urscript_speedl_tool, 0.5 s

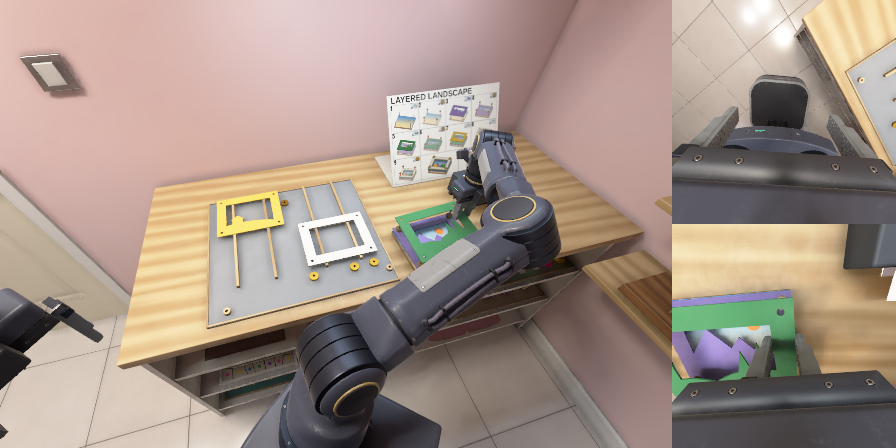R 362 608 592, 0 100 0, 95 1 32, 27. L -362 400 104, 0 100 0, 43 0 90, 110. Base. Head -64 48. Camera 692, 0 74 67, 100 0 0

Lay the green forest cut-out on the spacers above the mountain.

speedl(in_tool([0.000, 0.001, 0.013, -0.02, 0.01, -0.02]), a=5) # right
rq_move(254) # right
speedl(in_tool([0.000, 0.000, 0.000, 0.00, 0.00, 0.00]), a=5) # left
rq_move(0) # left
set_base([0.000, 0.000, 0.000])
set_head([0.00, 0.00])
